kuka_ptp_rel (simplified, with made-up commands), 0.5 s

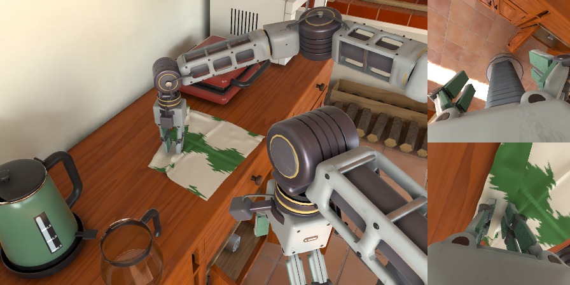R joints 95 69 -111 66 -82 76 -69, 586 -633 27, -1 0 -100, -91 42 1, 22. L joints 105 17 -89 92 -76 94 -104, 505 -56 244, 0 0 -100, 0 -100 0, 112. Torso joints 357. Camera 684 208 732, -20 -74 -64, -97 26 0

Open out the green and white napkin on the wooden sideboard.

R: PTP_REL {A1 -0.24, A2 -0.03, A3 -0.03, A4 -0.20, A5 0.11, A6 -0.25, A7 -0.18}
L: PTP_REL {A1 0.03, A2 -0.08, A3 0.00, A4 -0.01, A5 0.00, A6 0.02, A7 0.07}
